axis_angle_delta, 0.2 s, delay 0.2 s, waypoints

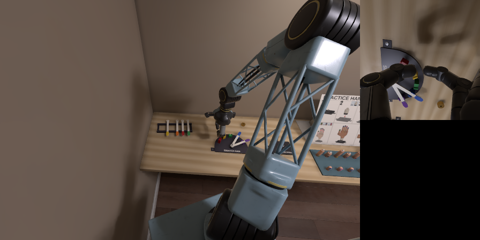R 556 -249 67, 2 4 -100, 95 -30 0, 13, tips 0 -19 158, 30 125 157, 0 17 161, -30 125 157. Camera 15 178 869, 64 -22 -74, -32 -95 0

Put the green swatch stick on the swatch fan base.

position: 4.7 4.7 0.1; rotation: -0.05 -0.01 -1.00 31.1; thumb: 0.0 0.0 0.0; index: 0.0 0.0 0.0; middle: 0.0 0.0 0.0; ring: 0.0 0.0 0.0
